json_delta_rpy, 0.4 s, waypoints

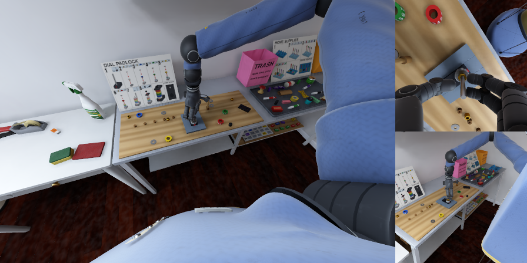R 666 -111 81, 0 1 -100, -81 58 1, 19, tips 0 -22 158, 15 20 160, -15 20 160. Base. Camera 131 -21 638, 59 -13 -79, -21 -98 0

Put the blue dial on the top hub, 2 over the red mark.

{"arm": {"position": {"x": 7.3, "y": 19.7, "z": 58.2}, "rotation": {"roll": -0.1, "pitch": 0.1, "yaw": 0.0}, "grip": 0.27, "thumb": {"thumb_x": 0.0, "thumb_y": -11.0, "thumb_z": 2.0}, "index": {"index_x": 0.0, "index_y": 11.0, "index_z": 0.0}, "middle": {"middle_x": 0.0, "middle_y": 11.0, "middle_z": 0.0}}, "base": {"forward": 0.0, "left": 0.1, "turn_left": 0.0}}
